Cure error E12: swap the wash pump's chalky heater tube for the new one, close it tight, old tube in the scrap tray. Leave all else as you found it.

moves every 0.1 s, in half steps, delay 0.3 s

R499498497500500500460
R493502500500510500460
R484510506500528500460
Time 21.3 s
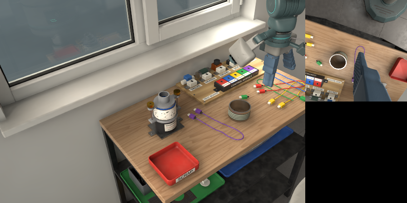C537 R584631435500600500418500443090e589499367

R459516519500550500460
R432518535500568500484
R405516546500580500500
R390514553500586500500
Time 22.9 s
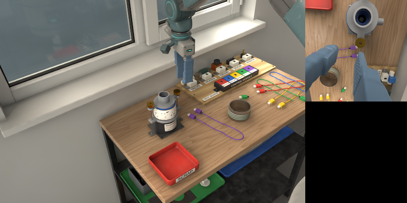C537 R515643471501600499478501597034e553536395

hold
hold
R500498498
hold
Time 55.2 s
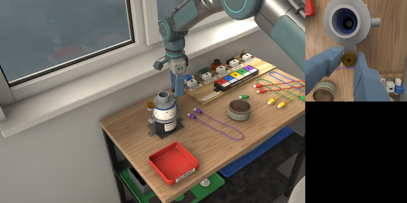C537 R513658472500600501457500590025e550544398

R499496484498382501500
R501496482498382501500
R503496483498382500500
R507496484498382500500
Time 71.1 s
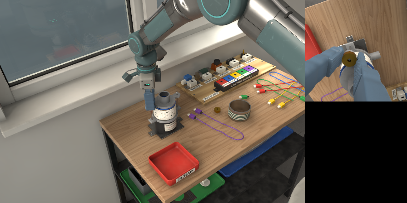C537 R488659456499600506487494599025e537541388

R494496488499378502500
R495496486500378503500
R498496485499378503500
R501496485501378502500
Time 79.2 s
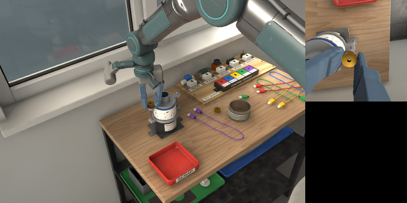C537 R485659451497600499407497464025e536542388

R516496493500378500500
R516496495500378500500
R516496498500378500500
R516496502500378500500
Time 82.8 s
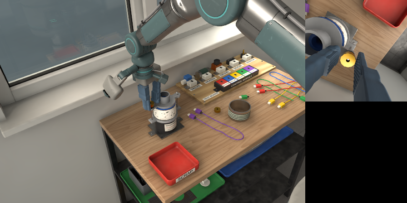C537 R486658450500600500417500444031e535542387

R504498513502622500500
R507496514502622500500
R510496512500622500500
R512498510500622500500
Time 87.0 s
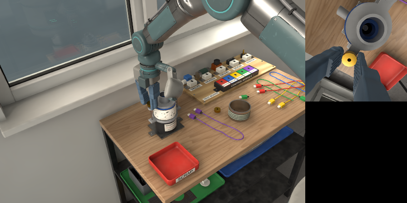C537 R491658451499600499588500452025e538540388

R502498508502424502510
R501498504502458502505
hold
hold
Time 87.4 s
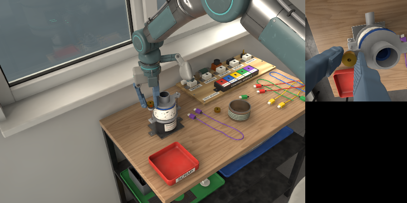C537 R492658453500600499596500527025e538541389

R502498501502506501500
R503498497500526500500
R506498491500554500500
R504496487500588500500
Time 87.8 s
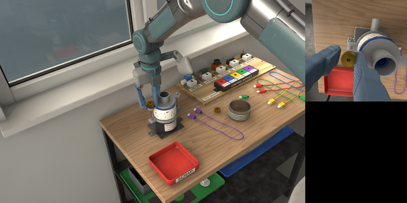C537 R492658454500600500593500538030e539541389

R501496484500610500500
R499496484500622500500
R495498485500624498500
R492498486499624498500
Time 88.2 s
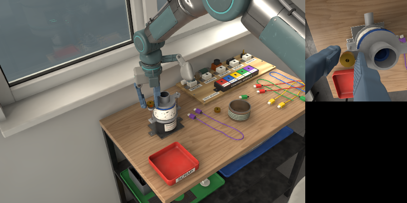C537 R492658452500600500600500493030e539539388

R489498488498624501500
R488498492499624501500
R487496495500624500500
R486496498500622500500
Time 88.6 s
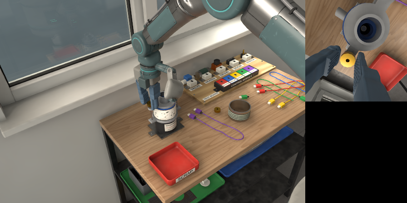C537 R491659450500600500559500419030e538539387

R486498499500622500500
R488498504500624500500
R488498509500624500500
R491496511500624500500
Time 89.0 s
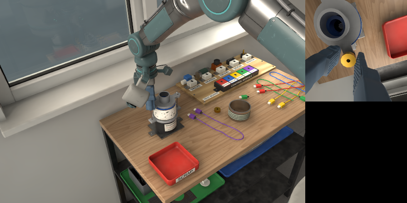C537 R488658449500600500475500403030e536540386

R493496513500624500500
R499498513500624500500
R502498513502622501500
R505496515502622500500
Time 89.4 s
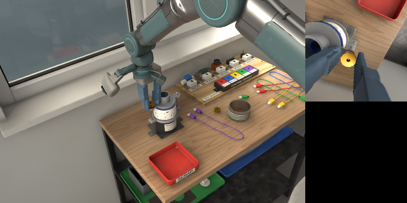C537 R485658451500600500409500458030e535543388

R508496513502624500500
R510498511500624500500
R512498509500622500500
R514498506500622500500
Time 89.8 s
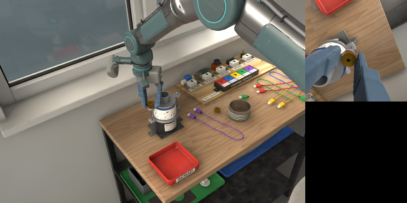C537 R485658454500600500410500543030e536545389

R517498504501624498500
R518498498501624498500
R517496496500620498500
R514496495500602500500
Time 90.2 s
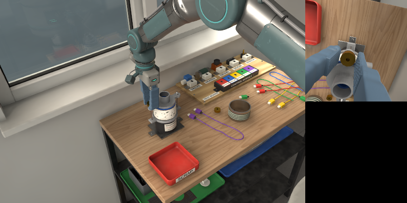C537 R488659456499600500475500597030e537545390

R511496495500576500500
R505498493499542498500
R501498494499516498470
R498498494
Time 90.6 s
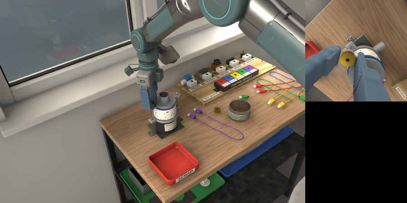C537 R491658456499600500551500586030e538542390

hold
R502496499
hold
hold
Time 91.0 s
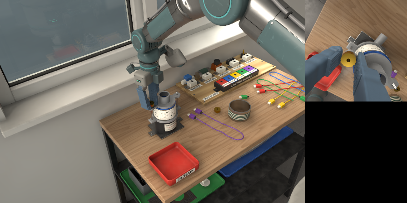C537 R491659455500600500561500579025e538543389

R500496500498474501500
R497496502498446501500
R494496502499416503500
R492496502499398503500
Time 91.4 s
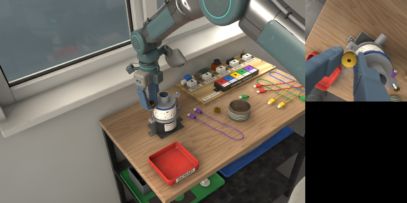C537 R491659455500600500560500580025e538543389

R489496499501386502500
R490496497500384502500
R490496495500384502500
R492496491499386502500
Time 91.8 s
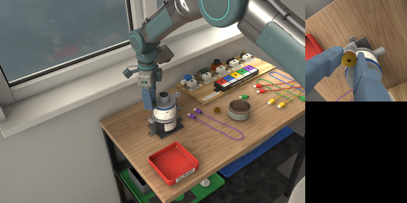C537 R489659456500600500502500600025e537544389

R494496490499384502500
R495496488499384502500
R497496487498384501500
R500496487499384503500
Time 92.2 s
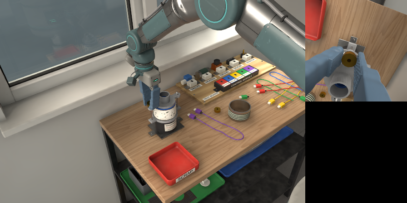C537 R486659455500600500428500570025e536544389

R503496487500384502500
R505496486500384500500
R508496487500386500500
R511496489498386499500
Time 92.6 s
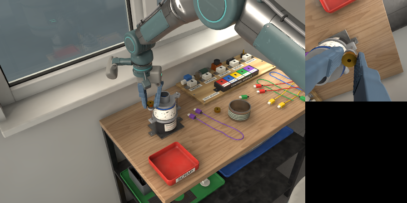C537 R485659452500600500400500494025e535543388

R514496490498384499500
R515496493500384500500
R516496494500384500500
R516496498500384500500
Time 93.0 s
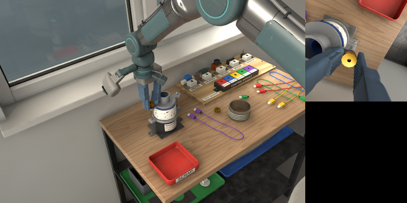C537 R486659450500600500436500423025e536541387

R516496501500384498500
R516496502500386498500
R515494506502386499500
R514494509502384501500
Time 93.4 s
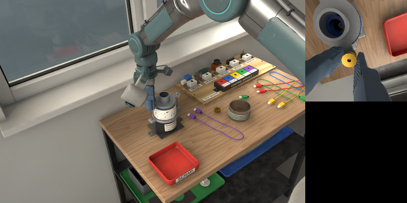C537 R489658449499600500514500401025e537539387

R510494510500384500500
R509494511500388500500
R505496509502406499500
R504496507503428501500
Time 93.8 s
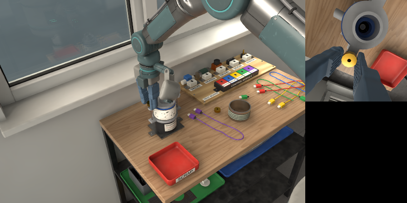C537 R491658451499600500582501443025e539539388

R503496504502460500500
hold
hold
hold
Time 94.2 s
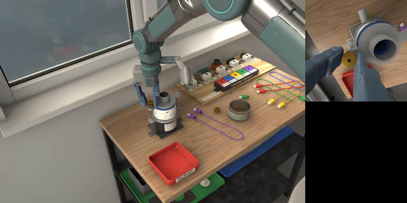C537 R492658452499600500600501500025e539540388

R502486498500500500500
R502476498
R502460498500502500500
R498456498500510500500
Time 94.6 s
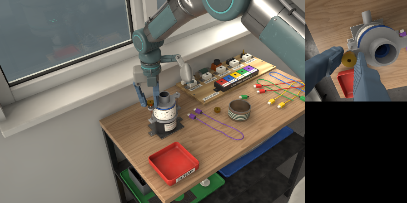C537 R492657453500600500600500503025e539540388

R480470494500536500500
R458496488500566500500
R430532483500592500500
R409558479500606500500
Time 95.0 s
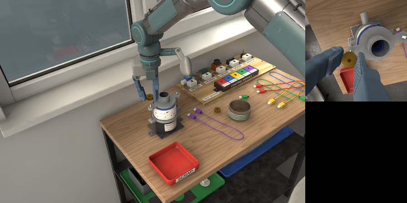C537 R491650452500600500600500492025e539536386

R404584477500608500500
R410598479500602500500
R431612482501588501500
R450616488501572503500
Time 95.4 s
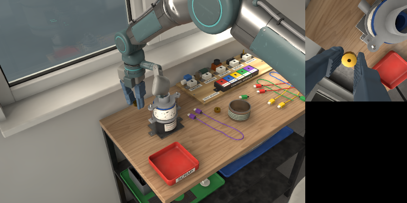C537 R474661449501600500571499429025e529550386

R473600491501550503500
R489576496501530503500
R499548498501514502500
R502532498
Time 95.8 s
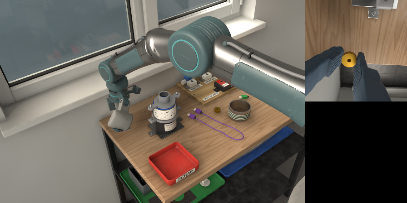C537 R462684446501600499526499403025e521574387

R502518500
R502512500
R502504498
R505500497502500500510
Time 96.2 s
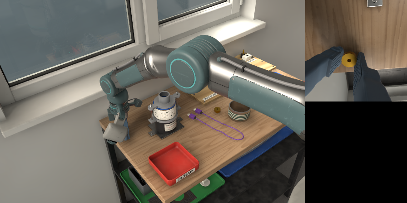C537 R461692446500600500520500402025e520581387

hold
hold
hold
hold
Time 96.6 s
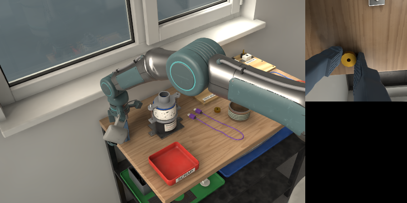C537 R461693446500600501520501402035e520581387

hold
R503492495
R505482493498500500518
R503464495
R507446497500498500500
R510420500502494500500
R522398502500492500500
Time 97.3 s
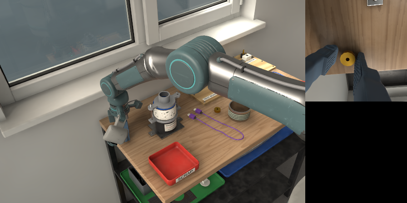C537 R462691446500600500520500402035e520578387

R539386509500490500500
R559386512498486500500
R577394515498482500500
R592408520498482499500
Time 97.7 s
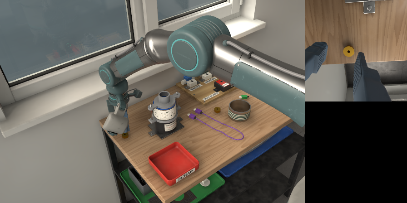C537 R464674446500600501524501403053e524560386

R604424523500480500500
R610438525500478500500
R611456523499476497500
R602474522499476497500
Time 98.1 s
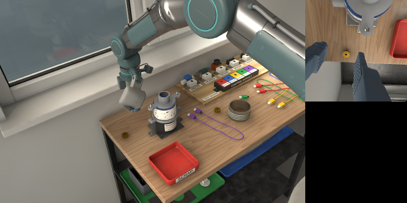C537 R480654450499600500535500406053e535540385

R575496516499480497500
R545510509500486500500
R520512502
hold
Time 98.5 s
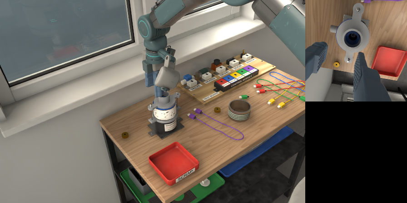C537 R501647454499600500551500414053e546531387

hold
hold
hold
hold
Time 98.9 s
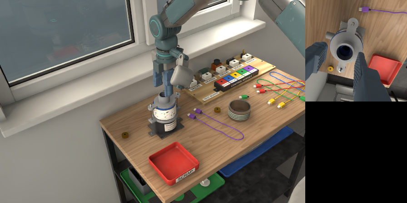C537 R505649455499600500554500416053e547531388

R499498497
hold
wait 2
R502510497
R502524497
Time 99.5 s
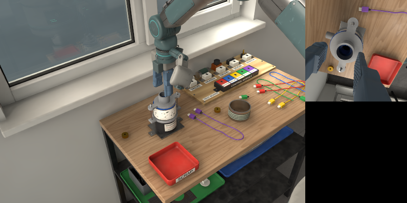C537 R505649455499600500554500416053e547531388

R502534497
R500532500
R500526500
R499518502
R498508503
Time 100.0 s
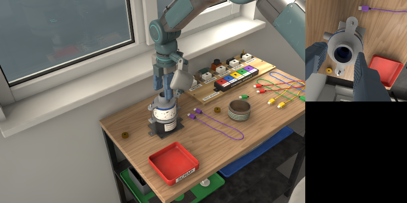C537 R505654455499600500554500416053e546534389

R498502503
hold
R501500498
R501498498501500498460
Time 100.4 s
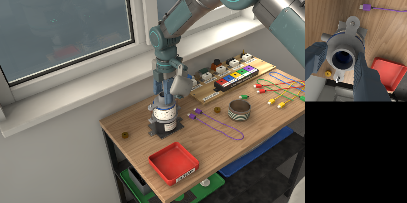C537 R504658456499600500554500416053e545536390

R501498498501500498460
R499498497500500500460
hold
R501498498500500500460
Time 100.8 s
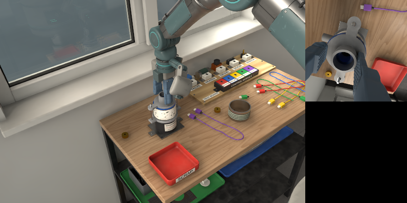C537 R504658456500600500554500416053e545537390

hold
hold
hold
R501488498
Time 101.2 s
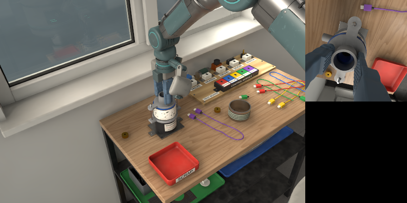C537 R504658456500600500554500416040e545537390

R501476498
R501460498
R503452495
R514458490500508500500
R528474478500518500500
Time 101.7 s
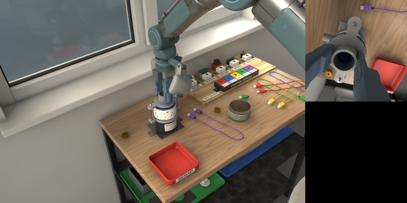C537 R504656456500600500554500416040e546535389

R554500463500526500500
R575522448500532500500
R591544438500536500500
R592560437498536499500
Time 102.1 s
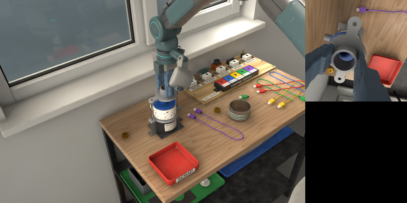C537 R508649453500600500547500412040e549527386

R584578441498532499500
R575592448498530499500
R558600459500526498500
R541600470500520498500
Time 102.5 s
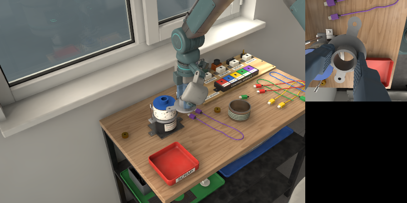C537 R525660441500600500524500403040e555523386

R522586482500512500500
R511564491500508500500
R502540496
R500526498
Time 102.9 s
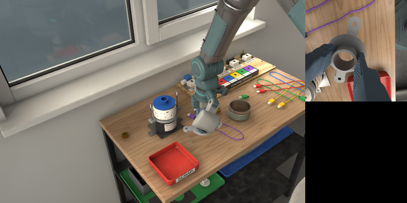C537 R536680434500600500508500400040e555533394

R498516498
R500510498502500500512
hold
hold
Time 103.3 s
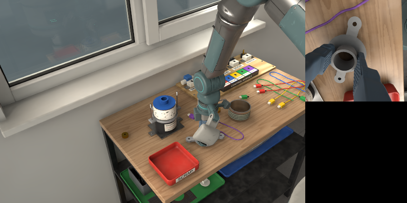C537 R537689434500600500505500400040e554539397

hold
hold
hold
R500490494
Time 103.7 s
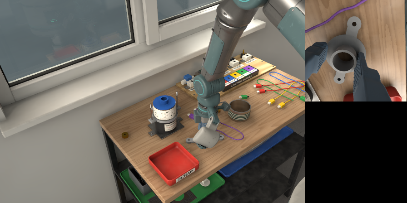C537 R537690433500600500505500400053e553539397

R500480492500500500490
R500462494
R498444498500498500500
R488420507500492500500
R473402519500482500500
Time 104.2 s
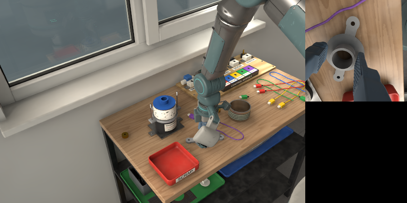C537 R537687433500600500505500400053e554536395

R449396534498474500500
R430404546498470500500
R413416559500466500500
R408428564500464500500
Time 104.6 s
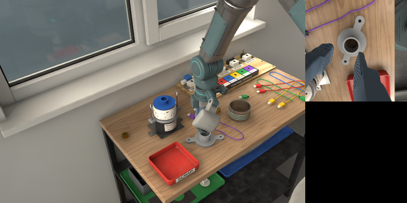C537 R531669437500600500516500401043e555525388

R409444564500464500500
R415462559499466502500
R438486543501470503500
R463502524502478501500
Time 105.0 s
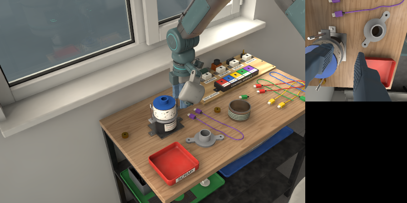C537 R513654450501600500540499408043e550528387

R486506508
R494502501502496501500
R501500498
hold
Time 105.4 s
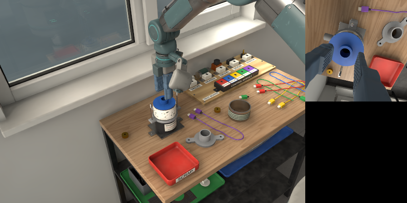C537 R504653456501600500554499416043e546534389

hold
hold
R501508498
R499518497
R499528497
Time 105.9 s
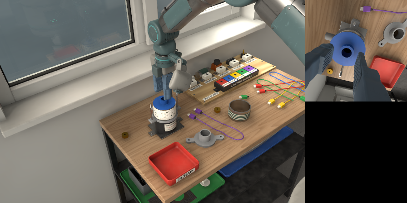C537 R504653456500600500555500416043e546534389

R500528500
R500522500
R499514502
R498506503
